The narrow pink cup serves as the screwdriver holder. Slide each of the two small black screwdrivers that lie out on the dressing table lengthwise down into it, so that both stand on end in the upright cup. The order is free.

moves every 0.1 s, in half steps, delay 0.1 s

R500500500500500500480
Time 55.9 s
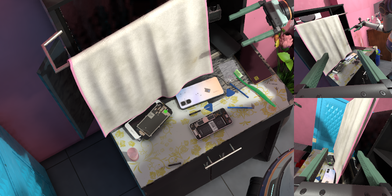C564 R531805449407508465464478590080e616831413 L472792312524507597594525475080e513817218

R496506497501500497500
R491514491501500493500
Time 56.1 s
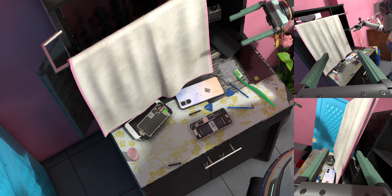C564 R531805449407508465464478590070e616831413 L472792312524507597594525475080e513817218

R484526481502502486500
R475540472503502479500
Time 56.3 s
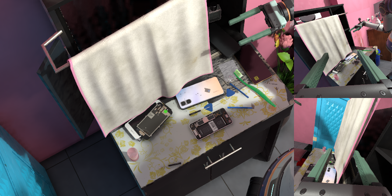C564 R530807448407511465463479590060e617831413 L472792312524507597594525475080e513817218

R467556465505502473500
R462566459505502469500
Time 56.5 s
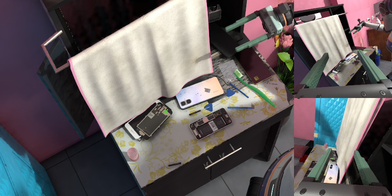C564 R527812445408520466462481591060e618830412 L472792312524507597594525475080e513817218

R460570455505504464500
R459570453505504462500
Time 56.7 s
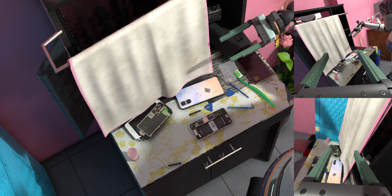C564 R522820440411532467461484591060e620829412 L472792312524507597594525475080e513817218

R460570455505504464500
R460570455505504464500
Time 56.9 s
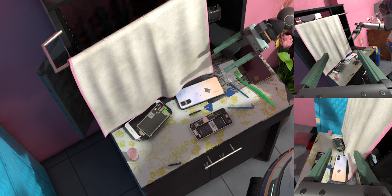C564 R518827435416545469460488591060e621827413 L472792312524507597594525475080e513817218

R462570456505504464500
R464568455506502463500
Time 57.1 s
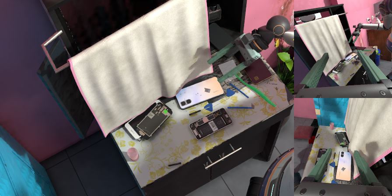C564 R513835431423557471461492592060e621825417 L472792312524507597594525475080e513817218

R466562459505502466500
R471554463504502471500
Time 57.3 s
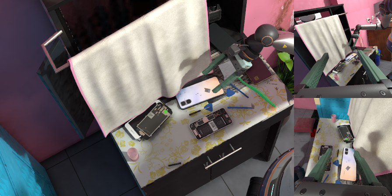C564 R509843426431567473461496592060e618822423 L472792312524507597594525475080e513817218

R477542471503502479500
R485528483502502486500
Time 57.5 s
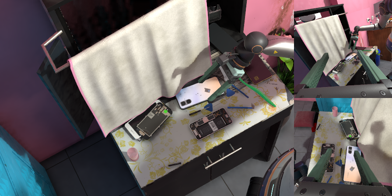C564 R506847423436573475461498592060e613820428 L472792312524507597594525475080e513817218

R493516490500502491500
hold
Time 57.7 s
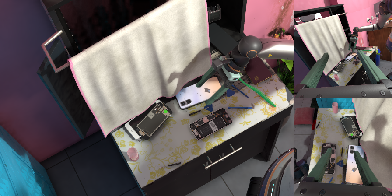C564 R504851421441577476462500592060e610819430 L472792312524507597594525475080e513817218

hold
R500500500500500500460
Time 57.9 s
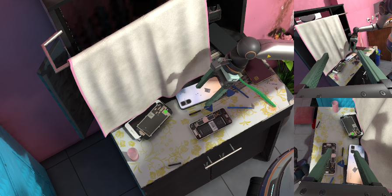C564 R504851420442578476463500593060e609819431 L472792312524507597594525475080e513817218

R500512500500500500460
R500526500500500500460
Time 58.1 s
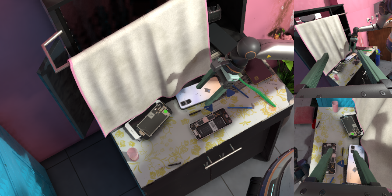C564 R504852420442578476463500593051e609819431 L472792312524507597594525475080e513817218

R500544500500502500500
R500560500
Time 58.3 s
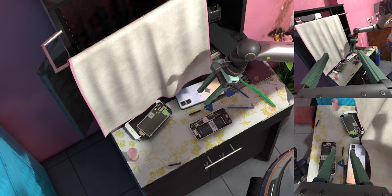C564 R504855420442578476463501593033e609820430 L472792312524507597594525475080e513817218

R500568500501502502500
R500568500503504501500
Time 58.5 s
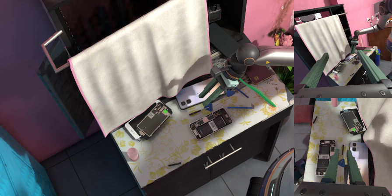C564 R504860420442578476463501593020e610822428 L472792312524507597594525475080e513817218

R500552500
R500534500500502500500
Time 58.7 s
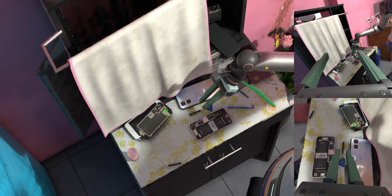C564 R504870420441578478465500594016e610824425 L472792312524507597594525475080e513817218

R500516500
hold
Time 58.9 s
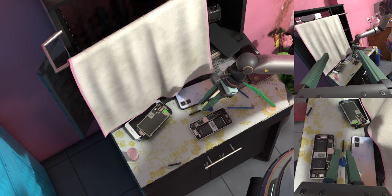C564 R504873421441578478465500594016e610825424 L472792312524507597594525475080e513817218

R500500500
hold
R500502500
R500508500
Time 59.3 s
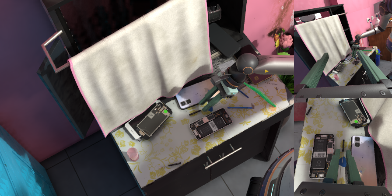C564 R504873421441578478465500594016e610826424 L472792312524507597594525475080e513817218

R498516501
R498522501
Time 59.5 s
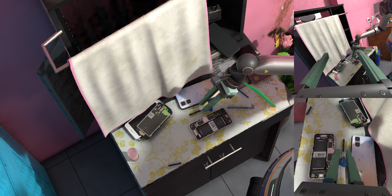C564 R504873421441578478465500594016e610826424 L472792312524507597594525475080e513817218

R500526500
R499522498
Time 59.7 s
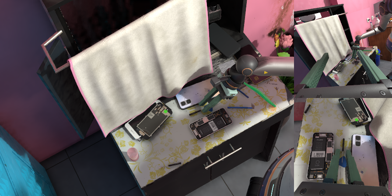C564 R504876421441578478465500594016e610827423 L472792312524507597594525475080e513817218

R498514501
R500510500500500500484
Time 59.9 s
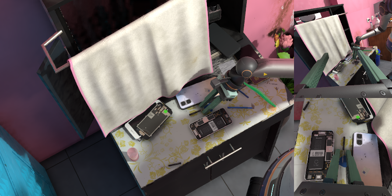C564 R504878421441578478465500594016e610827423 L472792312524507597594525475080e513817218

hold
hold
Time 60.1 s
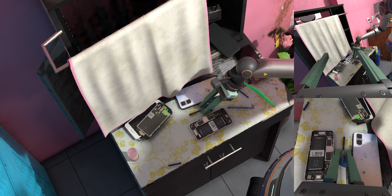C564 R504878421440577478465500594016e610827422 L472792312524507597594525475080e513817218

hold
R497508504
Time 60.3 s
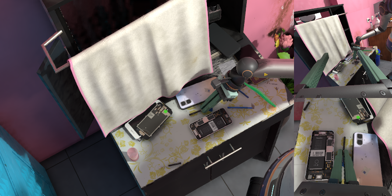C564 R504878420440577478465500594001e610827422 L472792312524507597594525475080e513817218

R496494502
R496476500
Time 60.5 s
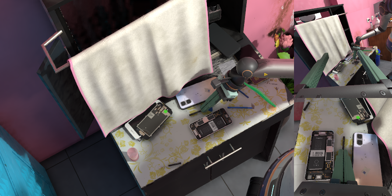C564 R504878420440577478465500594000e610827422 L472792312524507597594525475080e513817218

R482446496e486496512
R470424490e471494519
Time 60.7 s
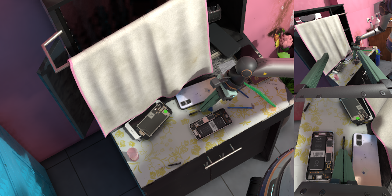C564 R503876420441578478465500594000e609827423 L472792312524507597594525475080e513817218

R462416486e458492528
R459416485e447492529
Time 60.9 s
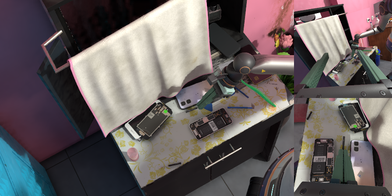C564 R500868419441577478465500594001e607826425 L472792312524507597594525475080e513817218

R464428487
R474450488
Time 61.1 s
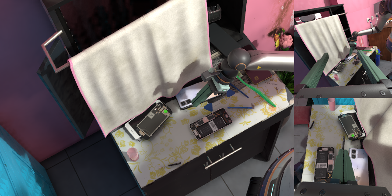C564 R496858418441578479466499594001e601825428 L472792312524507597594525475080e513817218

R486474494
hold
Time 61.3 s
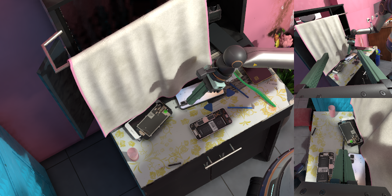C564 R493853417441578479466500594001e597825430 L472792312524507597594525475080e513817218

R500500500
hold
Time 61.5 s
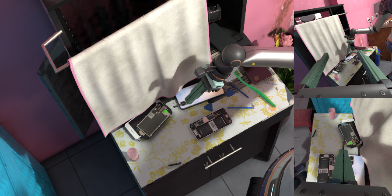C564 R492852416441578478466500594001e596825431 L472792312524507597594525475080e513817218

R500500500503496501500
R500500500513480504500
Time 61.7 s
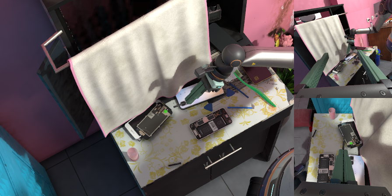C564 R492851416441578478465500594001e596825431 L472792312524507597594525475080e513817218

R500500500528462511500
R500500500545442518500
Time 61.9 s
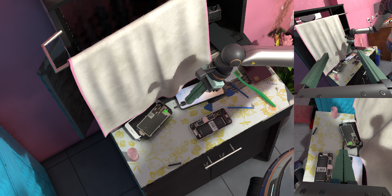C564 R492852416441578478456492589001e596824432 L472792312524507597594525475080e513817218

R502500499555428522500
R501502502561420523500
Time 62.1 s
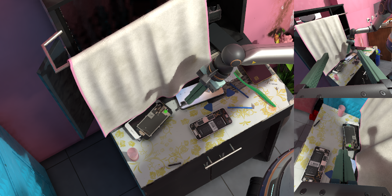C564 R492852416441578478437473573001e597821434 L472792312524507597594525475080e513817218

R500500500561420523500e504470521
R500500500562420525500
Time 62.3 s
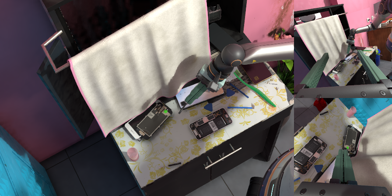C564 R492852416441578478422454543001e597816437 L472792312524507597594525475080e513817218

R500500500562418525500
R503500501561420523500
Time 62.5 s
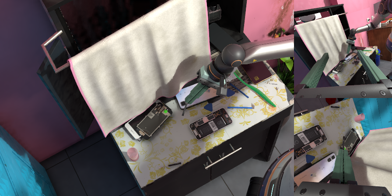C564 R492852416441578478420441506001e598813439 L472792312524507597594525475080e513817218

R503500501561420523500
R500500500555426522500
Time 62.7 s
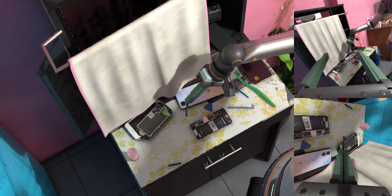C564 R492852416441578478429437469001e598809441 L472792312524507597594525475080e513817218

R497500499547438519500
R482500487533460513500
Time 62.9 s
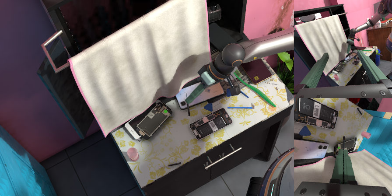C564 R492851416441578478446442439001e597805443 L472792312524507597594525475080e513817218

R462498472521478507500
R439498454521484505500
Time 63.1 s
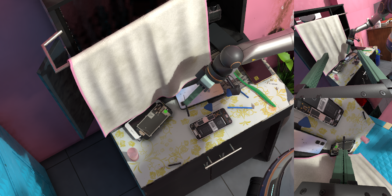C564 R491851415441578479455446429001e596806443 L472792312524507597594525475080e513817218

R424496442525482505500
R413494434528480506500
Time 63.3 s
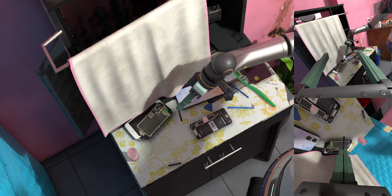C564 R482851409441578482462453421001e588812441 L472792312524507597594525475080e513817218

R412494435529480508500
R414496435529480508500
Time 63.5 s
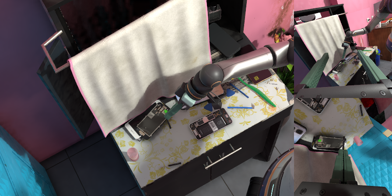C564 R472851402440579485469461413001e576818437 L472792312524507597594525475080e513817218

R414498435529480508500
R415498437529480508500
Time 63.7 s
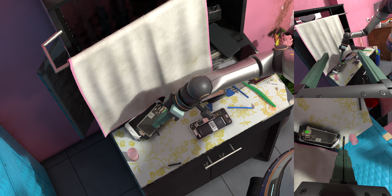C564 R463851395439579489477470407001e564821432 L472792312524507597594525475080e513817218

R416498439529480508500e413504443
R430502450529480508500
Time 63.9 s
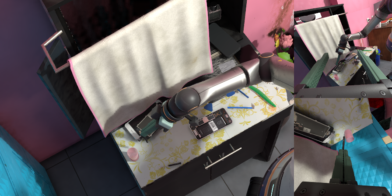C564 R453850388438578493485480403001e554822426 L472792312524507597594525475080e513817218

R450506462526480507500
R468506476521484507500e469486487
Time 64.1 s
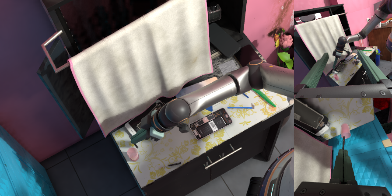C564 R446851383436577496493490401001e546822420 L472792312524507597594525475080e513817218

R483506488516488505500e481480503
R494504496508494503500e492486506
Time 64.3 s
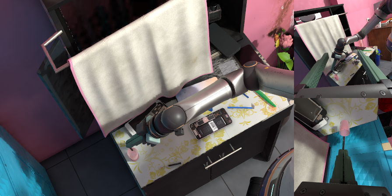C564 R443852381435576499499497400001e542820419 L472792312524507597594525475080e513817218

R498502501503498501500
hold
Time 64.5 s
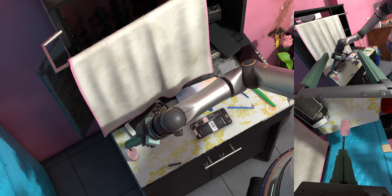C564 R443852381434575499501500400001e541819419 L472792312524507597594525475080e513817218

hold
R502506499
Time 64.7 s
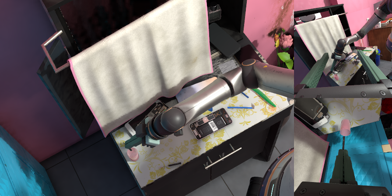C564 R442852381434575499501500400001e541818419 L472792312524507597594525475080e513817218

R504512498
R504522498
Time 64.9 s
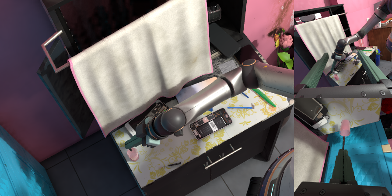C564 R443853381434575499501500400001e541819419 L472792312524507597594525475080e513817218

R501530497
R501536497
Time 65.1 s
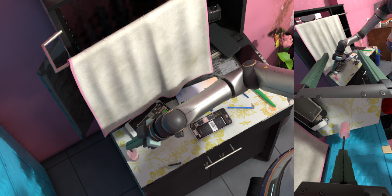C564 R443854381434575499501500400001e541819419 L472792312524507597594525475080e513817218

R500536500
R500532500
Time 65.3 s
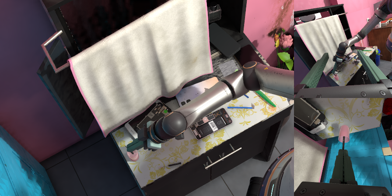C564 R443859380434576499501500400001e542821419 L472792312524507597594525475080e513817218

R499528498
R499522498
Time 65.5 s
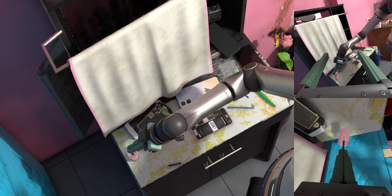C564 R443863381434575500501500400001e543822418 L472792312524507597594525475080e513817218

R500512500
R501506502
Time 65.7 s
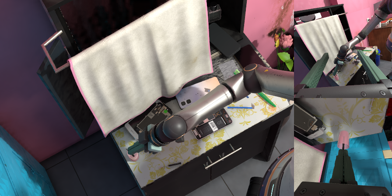C564 R443865380434575499501500400001e543822417 L472792312524507597594525475080e513817218

hold
hold
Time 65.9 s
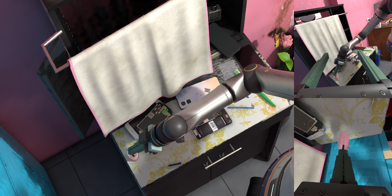C564 R443865380434575499501500400001e543822417 L472792312524507597594525475080e513817218

hold
R500498500500500500515
hold
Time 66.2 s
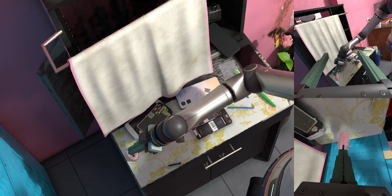C564 R443865380434575499501500400001e543822417 L472792312524507597594525475080e513817218

hold
hold
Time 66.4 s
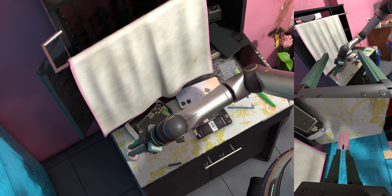C564 R443865380434575499501500400015e543822417 L472792312524507597594525475080e513817218

R504494500
R515484499
